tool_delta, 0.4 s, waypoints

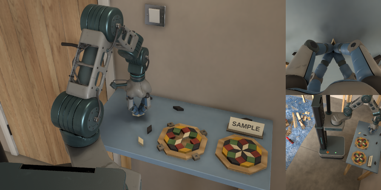R -28 786 991, 0 100 0, 62 0 79, 6, tips 0 -13 157, 13 0 157, 0 12 157, -13 0 157. Base. Camera 1626, -1 58 81, 100 1 0

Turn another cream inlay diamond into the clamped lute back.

R432496474500500528494t500510495i485500492m500485492r515500492 B501500499
